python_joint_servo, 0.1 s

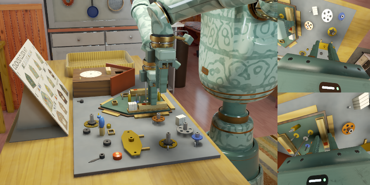R joints 94 -6 -115 85 -110 77 -111, 385 78 62, 0 0 -100, 0 100 0, 29. L joints 117 53 -122 119 119 -85 85, 405 251 178, 1 1 -100, 2 100 1, 29. Torso joints 387. Base. Camera 641 1027 475, -20 -91 -36, -98 21 -1
right.servo_j([1.634, -0.100, -2.009, 1.479, -1.927, 1.337, -1.939])
right.gripper.move(0.029)
left.servo_j([2.050, 0.926, -2.136, 2.083, 2.082, -1.483, 1.488])
left.gripper.move(0.029)
torso.move(0.387)
base.move(0.000, 0.000, 0.000)

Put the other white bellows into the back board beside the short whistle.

right.servo_j([1.714, -0.052, -1.948, 1.556, -1.902, 1.409, -1.952])
left.servo_j([2.049, 0.925, -2.137, 2.082, 2.081, -1.482, 1.489])
